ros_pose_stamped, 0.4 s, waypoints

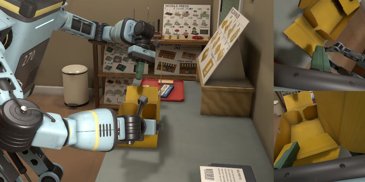R 523 -103 80, 16 90 -40, 99 -14 7, 100. L 467 200 151, -4 -56 -83, -79 -49 37, 0. Base. Camera 608 -1147 610, -10 93 -36, 99 11 1
right_pose: {position: {x: 0.5226, y: -0.1030, z: 0.0802}, orientation: {x: -0.621, y: -0.563, z: -0.430, w: 0.335}}
right_gripper: {position: 0.0995}
left_pose: {position: {x: 0.4672, y: 0.1996, z: 0.1514}, orientation: {x: 0.855, y: -0.427, z: 0.111, w: 0.272}}
left_gripper: {position: 0.0000}
base: {forward: 0.0000, left: 0.0000, turn_left: 0.000}

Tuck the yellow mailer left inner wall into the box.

right_pose: {position: {x: 0.5217, y: -0.1032, z: 0.0757}, orientation: {x: -0.619, y: -0.569, z: -0.428, w: 0.331}}
left_pose: {position: {x: 0.4900, y: 0.2461, z: 0.1212}, orientation: {x: 0.881, y: -0.312, z: 0.123, w: 0.335}}
left_gripper: {position: 0.0004}
base: {forward: -0.0001, left: 0.0000, turn_left: 0.000}
